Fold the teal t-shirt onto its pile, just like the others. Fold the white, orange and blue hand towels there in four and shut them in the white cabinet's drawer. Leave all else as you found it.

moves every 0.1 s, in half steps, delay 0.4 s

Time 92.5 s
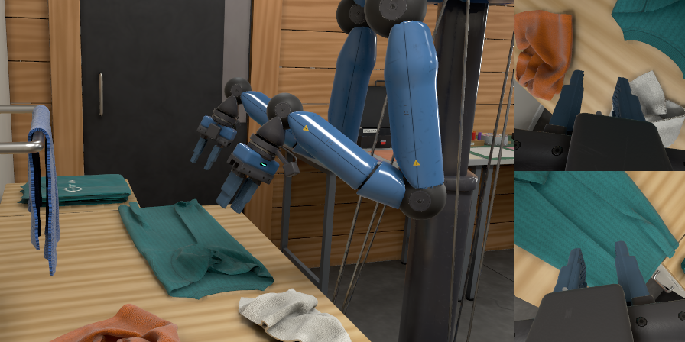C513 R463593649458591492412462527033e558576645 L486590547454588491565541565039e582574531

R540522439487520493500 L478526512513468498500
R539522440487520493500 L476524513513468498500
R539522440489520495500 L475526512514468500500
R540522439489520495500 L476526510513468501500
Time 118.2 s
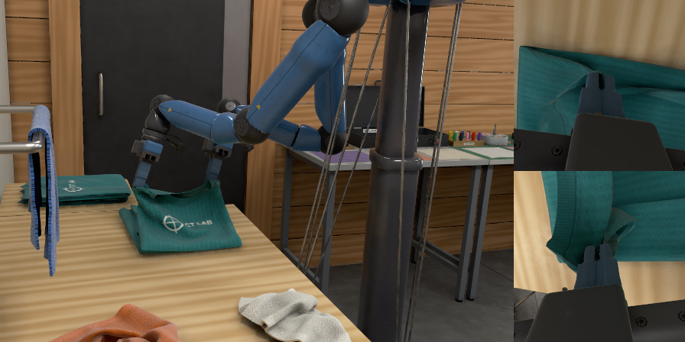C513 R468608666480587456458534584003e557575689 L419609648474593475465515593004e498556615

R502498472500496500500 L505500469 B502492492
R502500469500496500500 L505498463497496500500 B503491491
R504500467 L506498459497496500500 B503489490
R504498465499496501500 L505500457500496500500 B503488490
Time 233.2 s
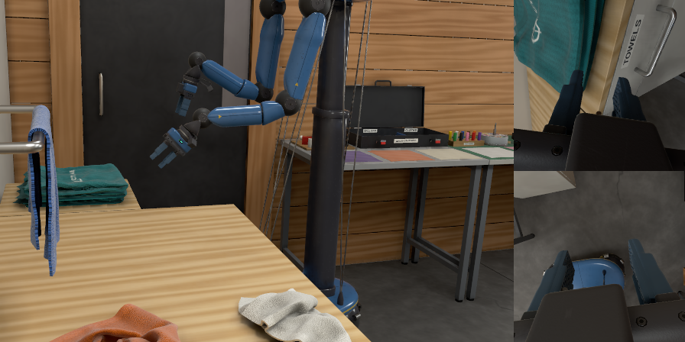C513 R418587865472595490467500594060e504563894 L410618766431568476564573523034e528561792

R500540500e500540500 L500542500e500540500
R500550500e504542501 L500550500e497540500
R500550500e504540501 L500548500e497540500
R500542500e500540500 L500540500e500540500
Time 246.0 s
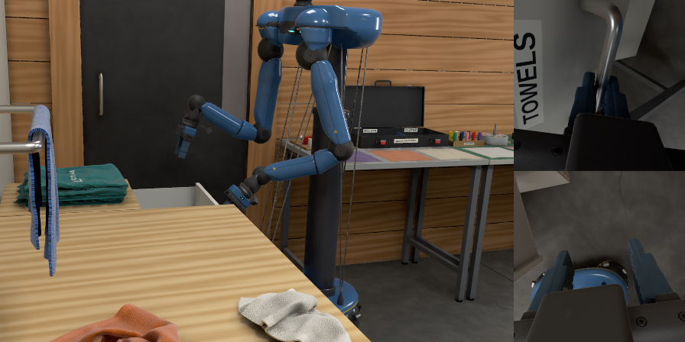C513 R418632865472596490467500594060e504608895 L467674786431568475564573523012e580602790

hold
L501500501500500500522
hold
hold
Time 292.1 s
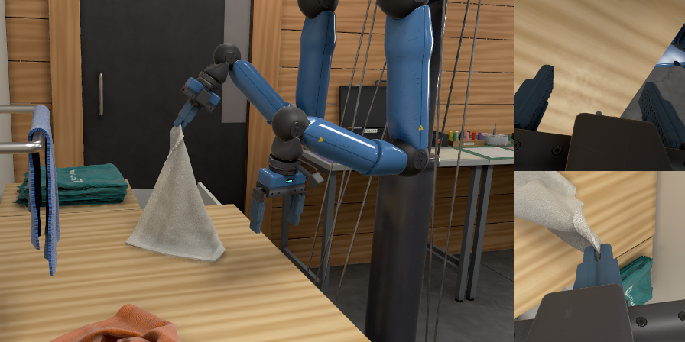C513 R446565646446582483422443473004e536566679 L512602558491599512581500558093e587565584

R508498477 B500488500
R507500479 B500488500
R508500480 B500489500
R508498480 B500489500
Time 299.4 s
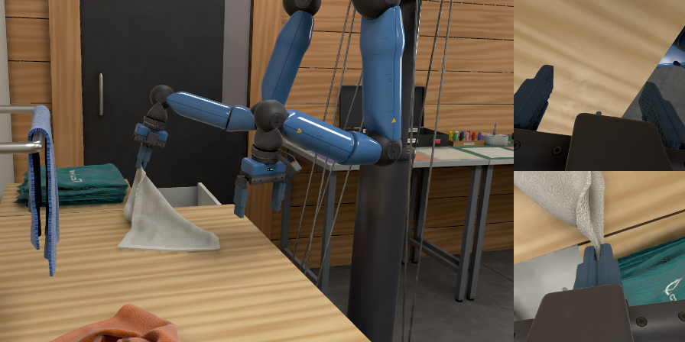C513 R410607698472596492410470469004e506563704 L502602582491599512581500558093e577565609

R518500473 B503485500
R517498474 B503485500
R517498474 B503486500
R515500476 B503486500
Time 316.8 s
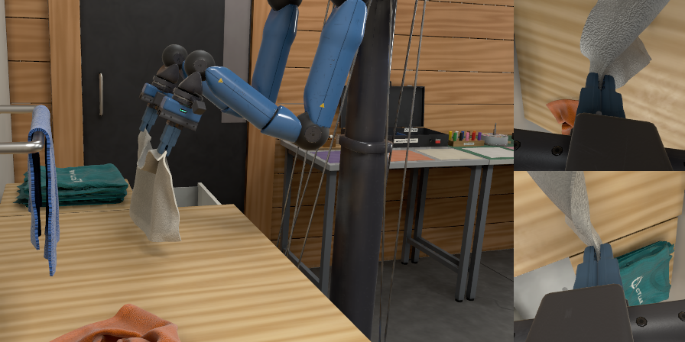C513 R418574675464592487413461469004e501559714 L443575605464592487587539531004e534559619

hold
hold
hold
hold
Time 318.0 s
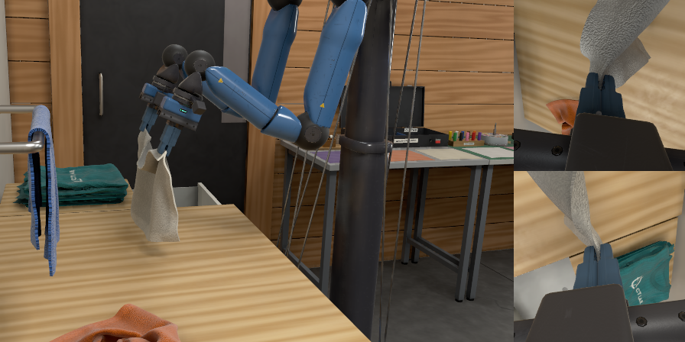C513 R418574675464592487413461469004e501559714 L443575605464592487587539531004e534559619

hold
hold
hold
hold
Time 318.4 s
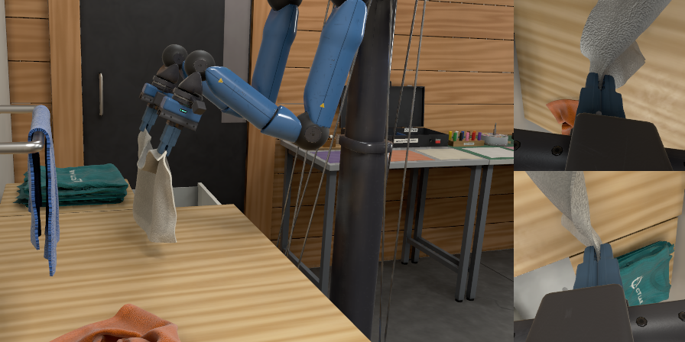C513 R418574675464592487413461469004e501559714 L443575605464592487587539531004e534559619

hold
hold
hold
hold
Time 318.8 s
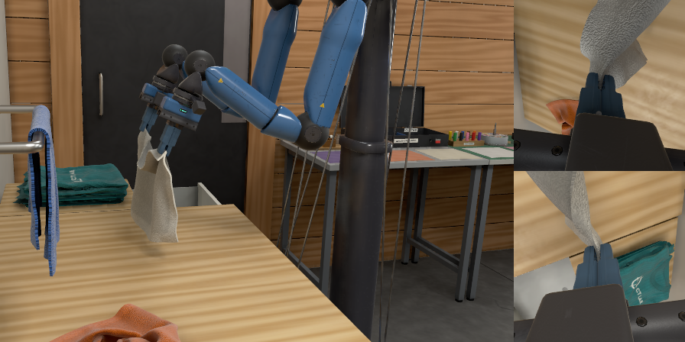C513 R418574675464592487413461469004e501559714 L443575605464592487587539531004e534559619

hold
hold
hold
hold
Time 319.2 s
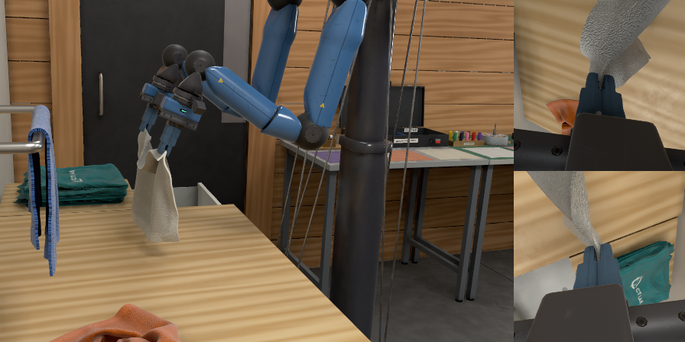C513 R418574675464592487413461469004e501559714 L443575605464592487587539531004e534559619

hold
R500502506 L503500494
R497504511 L504502490
R497504514 L505504489
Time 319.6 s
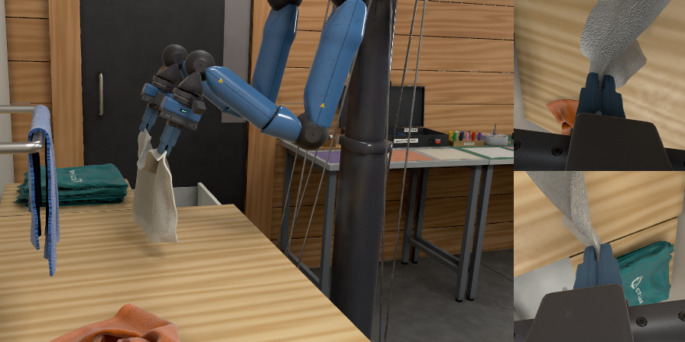C513 R418574675464592487413461469004e501559714 L443575605464592487587539531004e534559619

R497506514501500501500 L505504486500500503500
R497506514 L505502486
R496504513 L505502489
R497502509
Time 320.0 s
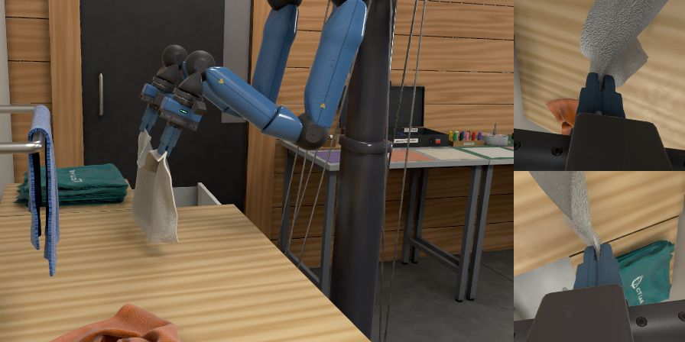C513 R417574677464592487413461469004e502559715 L443575603464592487587539531004e535559619

hold
hold
hold
hold
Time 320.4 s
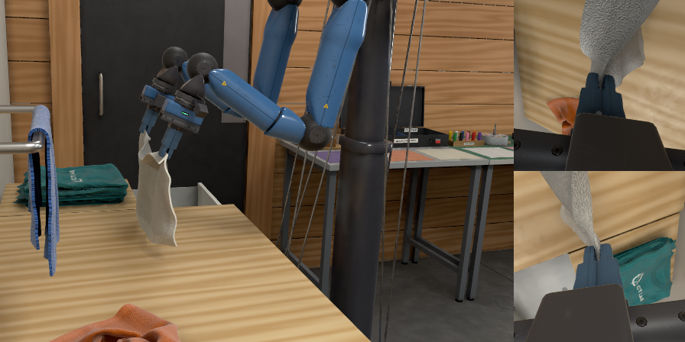C513 R417576680463592487413461469004e503559716 L445576601463592487587540531004e536559618

hold
hold
hold
hold
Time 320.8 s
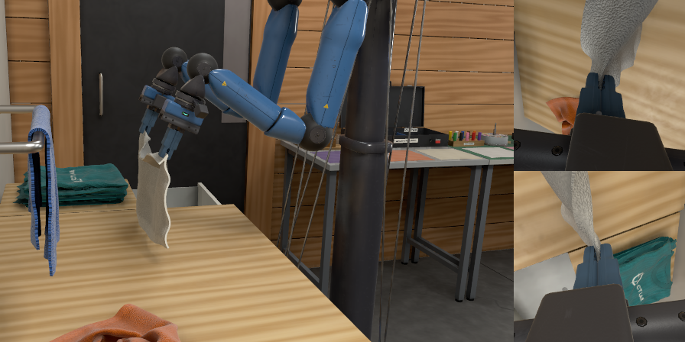C513 R416576680463592488413461469004e503559716 L445576601463592487587539531004e536559618

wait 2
R511498503499500501500 L511498503
R523496508499500504500 L523496505500498503500
R534496511499500504500 L534496508500498506500
R543494513497500506500 L543496511497500506500
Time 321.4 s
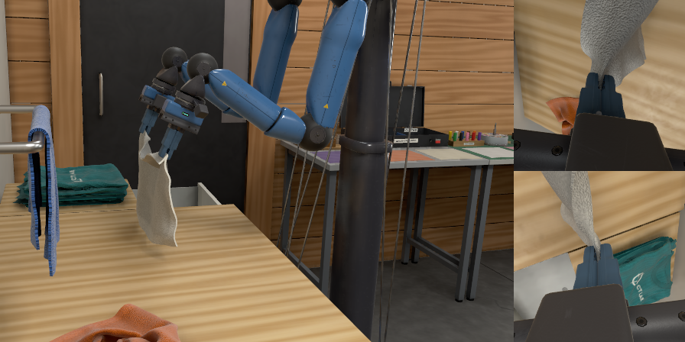C513 R416576680463592488413461469004e503559716 L445576600463592487587539531004e536559618

R550494518497500506500 L551494513497500506500
R554494519497500506500 L557492516499500507500
R560494519497500509500 L562494516499500507500
R564494520497500509500 L565494516497500509500
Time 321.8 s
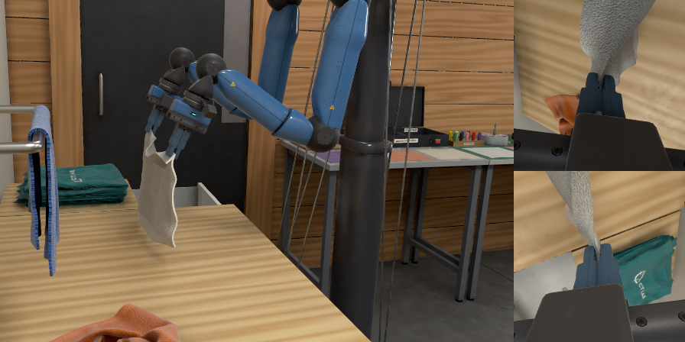C513 R422575682461591487414459470004e508560718 L450575602461591486585542531004e541560619

R564494523497500509500 L565494516497500509500
R560498522497498509500 L562498516497500509500
R547512515 L548512513
R530528509499500501500 L531528508500500500500
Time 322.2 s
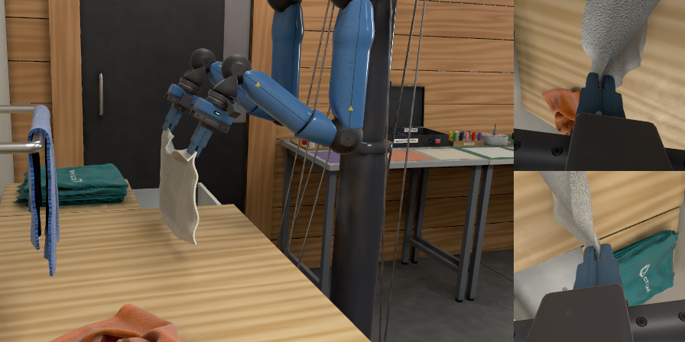C513 R434574686456588485417453471004e521561724 L463574605456589485583546530004e556561621

R506544503500500497500 L506544500501500496500
R483556495503500491500 L483556495503500491500
R464554491504500490500 L464556491504500490500
R456550488504500490500 L455550487504500490500
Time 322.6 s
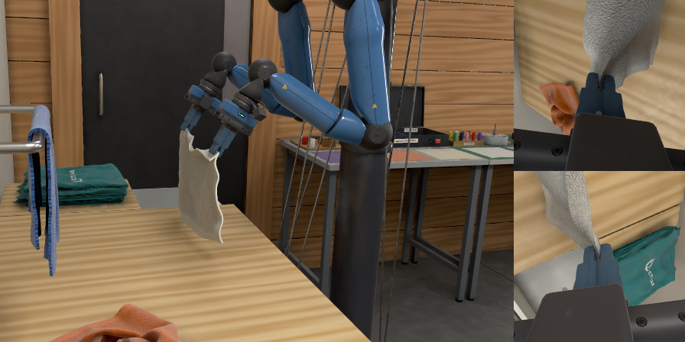C513 R447576690452586483419449471004e540557734 L476576609452586483581551529004e577558622

R450546485503500491500 L452546484503500491500
R450544485503500491500 L450544485503500491500
R450542485504500490500 L450542485504498490500
R450542485504500490500 L450542485504500490500
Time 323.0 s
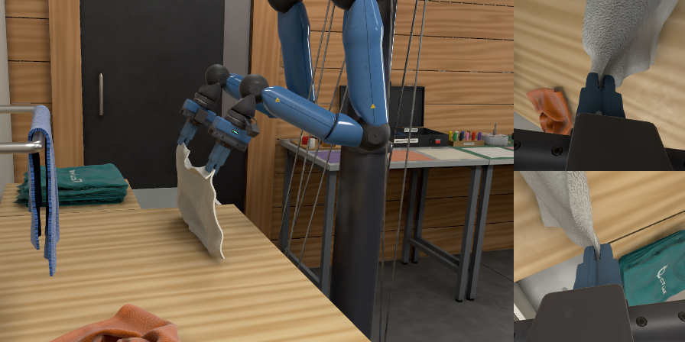C513 R441588689458590485416456470004e534559730 L470588607458590486585544530004e570559622

R449542484503500489500 L450542485504500490500
R449542484503500489500 L449542484503500489500
R449540484504500490500 L449540484503500489500
R449540484504500490500 L447540485504500490500
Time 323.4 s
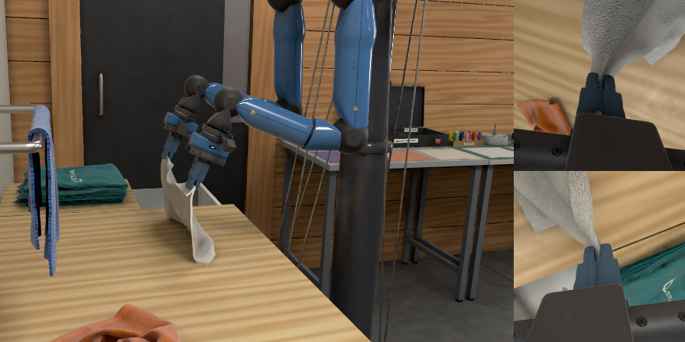C513 R429598685465593487413463469004e521561724 L458598603465593488588537531004e556561621

R447540485505500489500 L447538485504500490500
R449538487505500489500 L449538484505500489500
R452536487504500490500 L452538484504500490500
R455534487503500491500 L455534487503500491500
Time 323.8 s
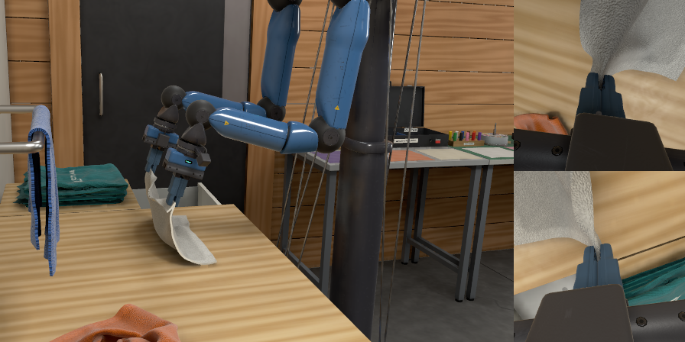C513 R418608681473596490410471468004e507560718 L446608600473596491590528532004e541560619

R460530486503500491500 L460528489503500491500
R466524489501500493500 L466522489503500491500
R474518492503500494500 L474518492
R480514495501500496500 L480514495501500496500
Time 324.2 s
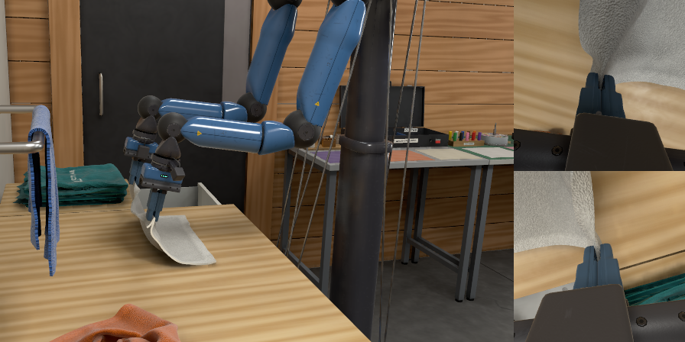C513 R406617678481598493408480467004e492556712 L435617596481598494592520533004e525556615

R490506496 L491508497
hold
hold
hold
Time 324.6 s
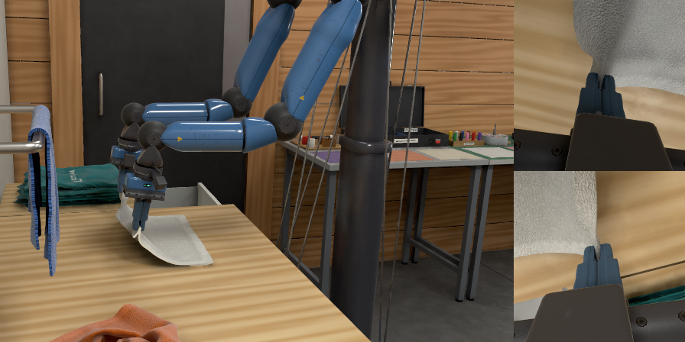C513 R400621676485599495407484467004e482552708 L429621594486599495593515533004e515552613

hold
hold
hold
hold
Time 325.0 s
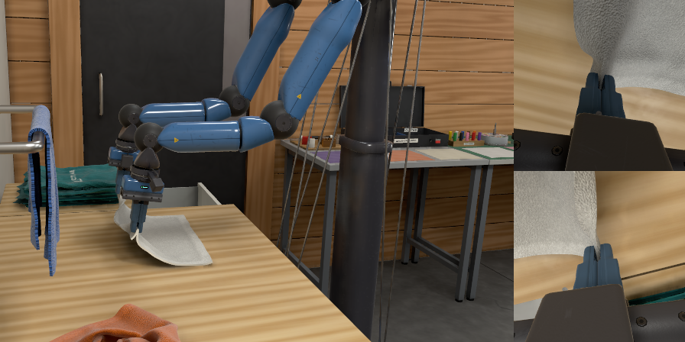C513 R400622676485599494407484467004e482552708 L429622594486599495593515533004e514552613

hold
R511494505499502504500 L511494505497500506500
R526490511496502513500 L524488510495500514500
R538490515493500521500 L537488514493500521500
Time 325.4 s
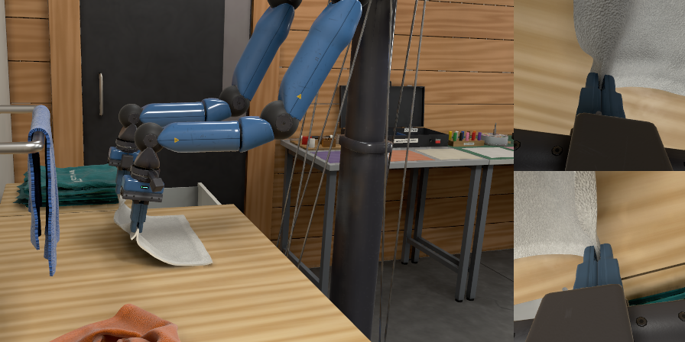C513 R400622676485599494407484467004e482552708 L429622594486599495593515533004e515552613

R548490519492500526500 L547490518492500526500
R553500520491500527500 L551500519491500527500
R550512518491500527500 L551510519491500527500
R546520516491500527500 L547520518491500527500
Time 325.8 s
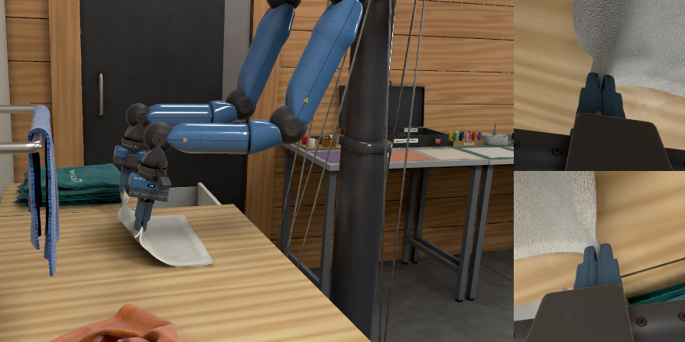C513 R404620678477597492409475468004e492557712 L433620596477597492591525532004e526556615

R543526516492500526500 L544528515490500524500
R541534515492500523500 L541534515492500523500
R540538514492500523500 L541538515493500524500
R541540515492500523500 L540540514493500524500
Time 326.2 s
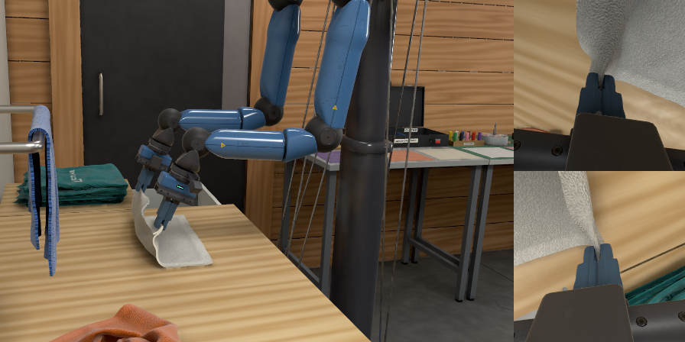C513 R416622682458589485416455470004e514561721 L445622600458589485584545530004e548560620

R540538514493500521500 L537538514493500521500
R531532511493500516500 L530532512493500516500
R521524507496500510500 L523524508496500510500
R510514504497500506500 L513514504
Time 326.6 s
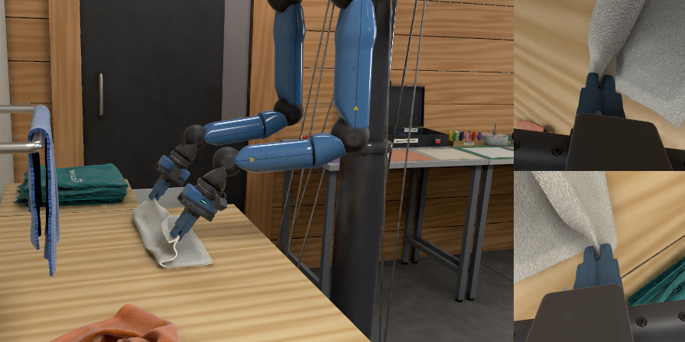C513 R425630685443580480425439474004e528560727 L454630603443579480575561527004e563560622

L501504501
hold
hold
L500500500499500501500
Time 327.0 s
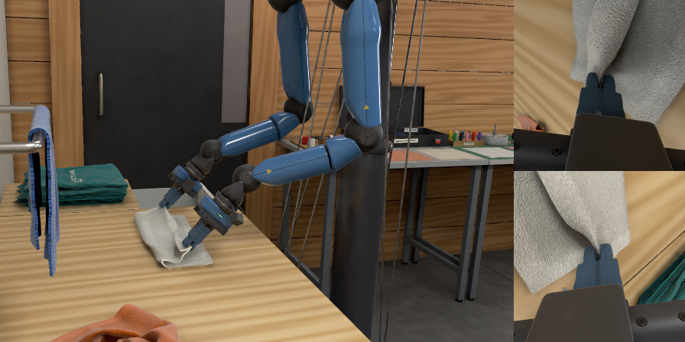C513 R430636687436574477431432476004e534559730 L459635605436574477569568525004e569559621

hold
R506500503 L501500499500500503500
R514502505500500503500 L503502494499500504500
R521504507500500506500 L506504491499500504500
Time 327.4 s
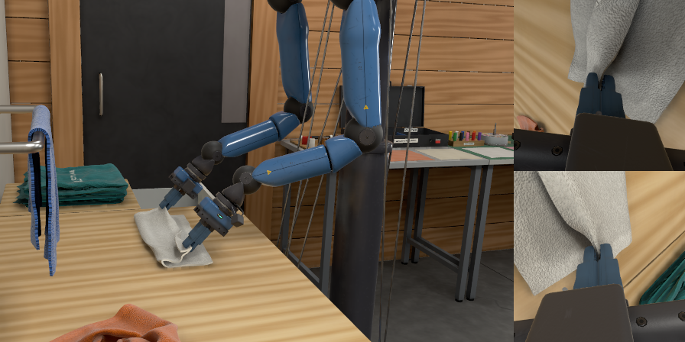C513 R430636687436574477430432476004e534559729 L459636605436574477569568525004e569559621

R526504508499500507500 L507504493497500506500
R526504508497500506500 L506504494497500506500
R526506508497500506500 L504506493497500506500
R518504507 L504504493499500504500
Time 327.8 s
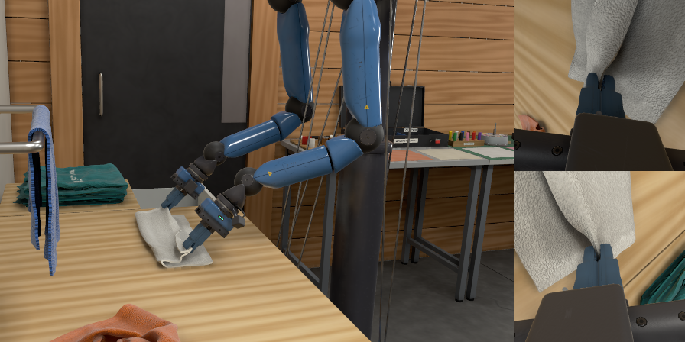C513 R432636688435573477431431476004e535559730 L459636605435572477568569524004e569559621

hold
R500500500
hold
hold
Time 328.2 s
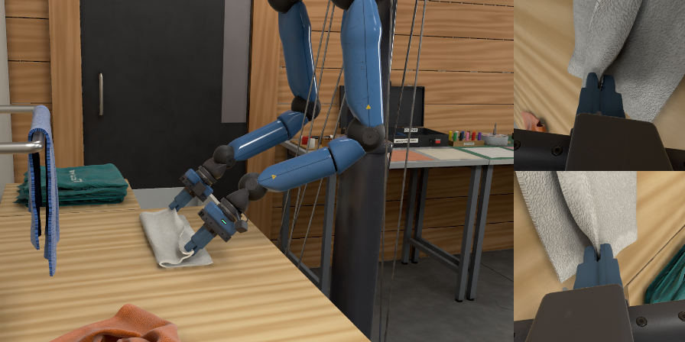C513 R437637690432570476434428477004e540557733 L460638603432569476566572523004e570559622

hold
R501498501500500500514 L500498500500500500513
R504498501500500500526 L503498500500500500525
R504498501 L504498501
R504496501 L504498501
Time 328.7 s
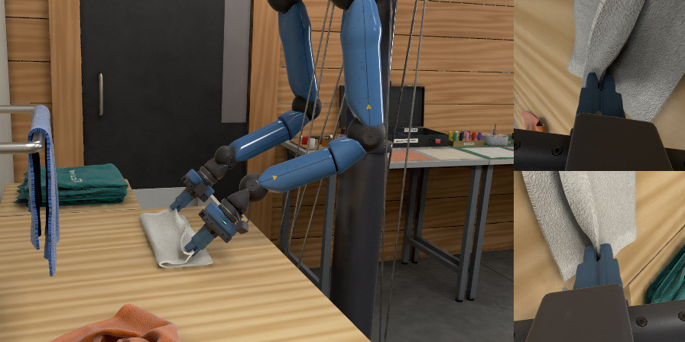C513 R438637690432570476434428477004e540557733 L460638603432569476565572523004e571559622

L504498501
R501498501 L504498501
R501498501
hold
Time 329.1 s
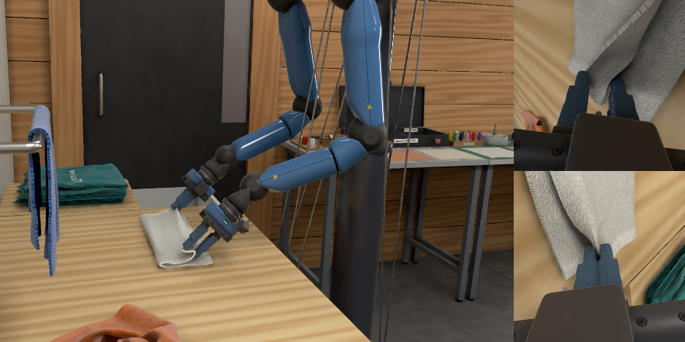C513 R438637690432570476434428477010e541557733 L461637603432569476565572523029e571559622

hold
R516496504 L517496505501500499500
R531492511 L531492511
R540486514501498499500 L540486514501500499500
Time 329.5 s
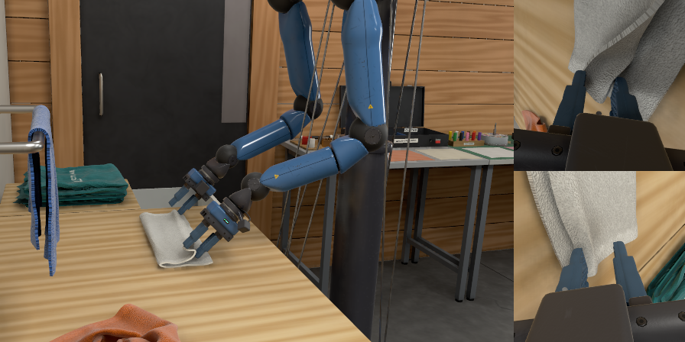C513 R439637690432570476434428477030e542557734 L461637603432569476565572523029e572559622

R540478514503498497500 L543478513501500496500
R540472514503500494500 L540470514503500491500
R536466512503500491500 L534466514504500490500
R530468509503500489500 L528468511504500490500
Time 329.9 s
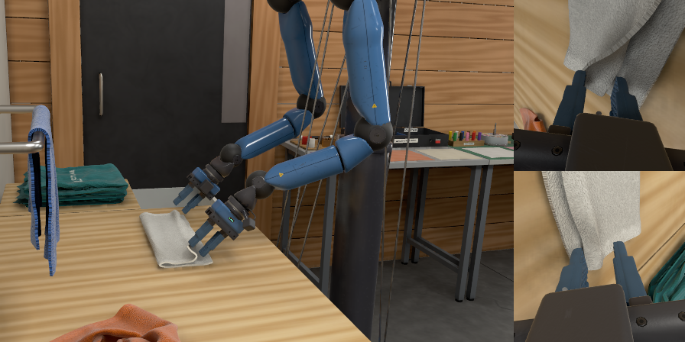C513 R444635692433570476434429476030e547555736 L467635605433570476566571524029e578557622

R523474508503500491500 L523474508503500491500
R513484504501500496500 L513484504
hold
R500500500 L500500500
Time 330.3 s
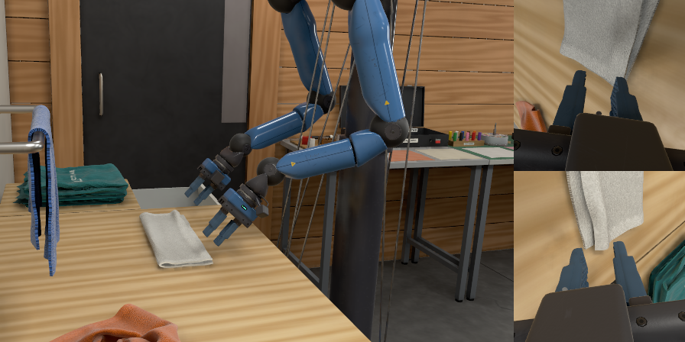C513 R452628695437575478430434475030e554551741 L475628608438575478571566525029e586555621

hold
R500500500500500500526
R499500496500504497500 L499494496
R497500489497510494500 L498488493
R494498483496514493500 L498484490
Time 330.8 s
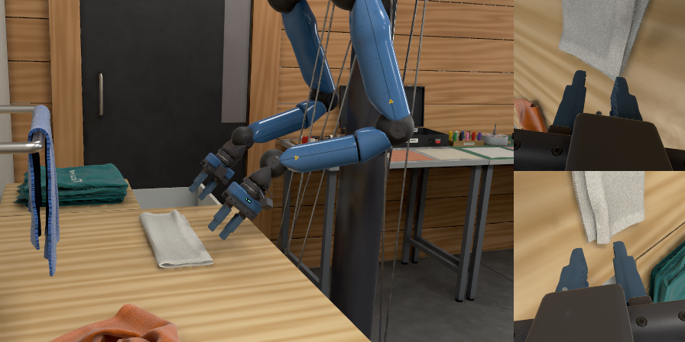C513 R454626696439576478428435474030e555550742 L477626609439577479572564526029e588554620

R493498482496518490500 L497480489
R494498477494522489500 L497476486
R493498473493524487500 L497472483
R491500469493526485500 L498470482499500501500
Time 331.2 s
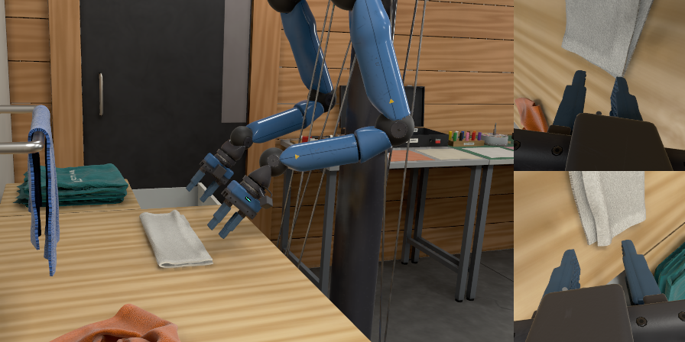C513 R453626693440578481425437480056e552551743 L477624607439576479572564526029e588554622

R491500466491528483500 L498470482
R492498468491528483500 L497468480500500503500
R492498468491528483500 L495466479
R491498466491528483500 L497468480
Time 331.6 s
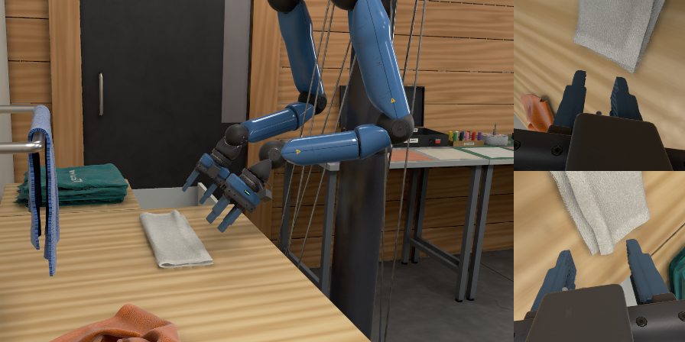C513 R452626688445583487417445498056e543554743 L476618604439576478572565525029e589553624

R491498466491528483500 L495468482499500501500
R491498466493528485500 L494468480
R492498465493528485500 L495468479
R494498466491528483500 L497468480499500501500
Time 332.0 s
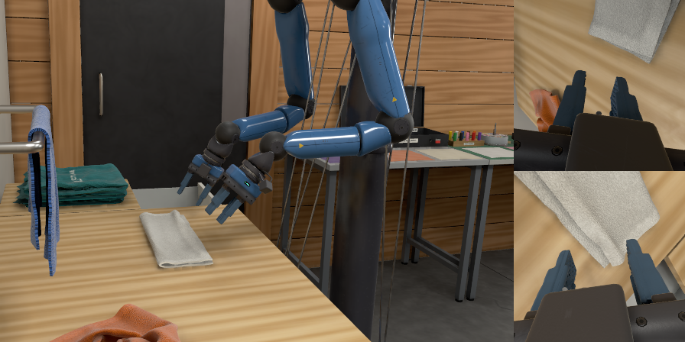C513 R450626680454589493412456521056e534558738 L475611599438576478571566525029e589553628

R494498466491528483500 L497466480
R491498466491528483500 L497466480
R492496465491528483500 L497468480500500503500
R492496465493530485500 L497468480
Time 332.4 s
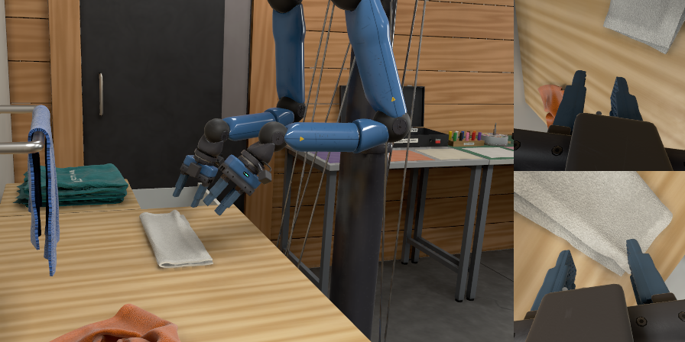C513 R448625673464593496415469542056e526560731 L474604595437575478570566525029e587553631

R492498465493528485500 L497468480
R492500465491528483500 L495468482
R492502465491528483500 L495466482499500501500
R492508465496530485500 L494464483
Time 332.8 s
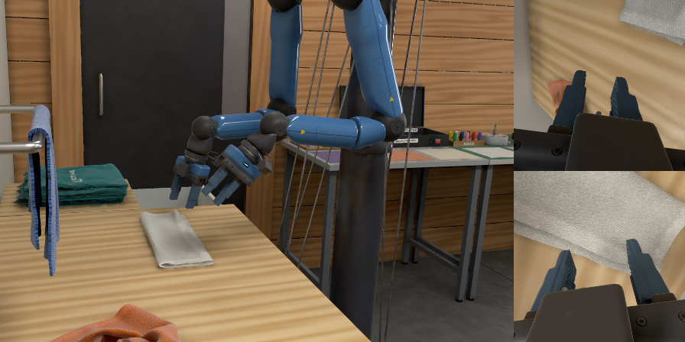C513 R446625665475597497424482562056e518561723 L474596591436574478570567525029e585554634

R492516465498530487500 L494462483
R492524462501530487500 L493460485
R492528462501530487500 L491460486
R491528466501530487500 L494462486
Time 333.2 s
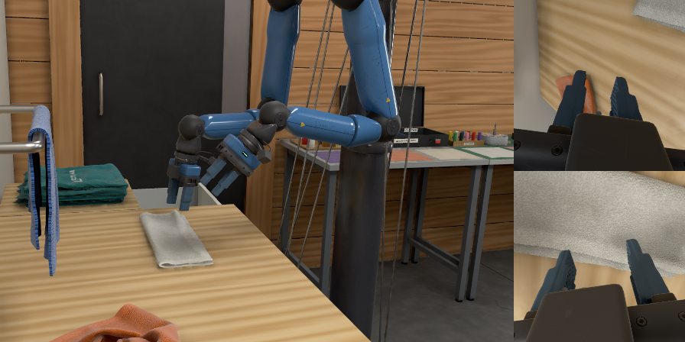C513 R445626657487599496438495579056e510560715 L473589587436573477569568524029e582555635

R494530472500528489500 L494464486
R495532476500520492500 L494468489
R498532484501512496500 L494470492
R498530493 L496474493
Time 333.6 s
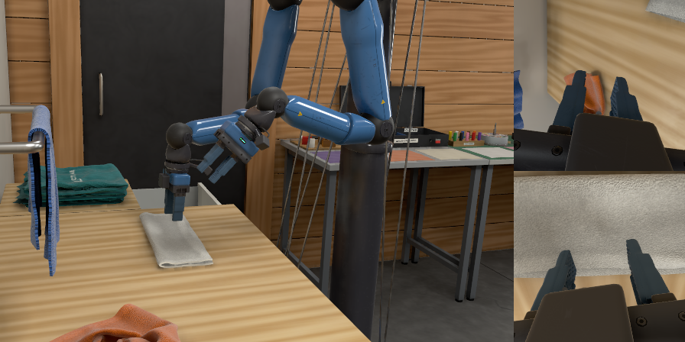C513 R443632649496600499458499591056e500557705 L471580583436573477569568524029e577557634

R500528497 L496482493
R500518500 L499490496
hold
L500498500
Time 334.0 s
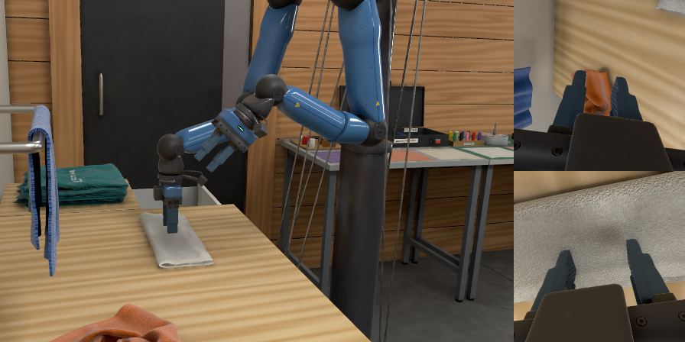C513 R442638645500600500468500595056e496555700 L470574581436573477569568524029e574558632

hold
hold
R500502500 L500500500
R500504500
R500504500
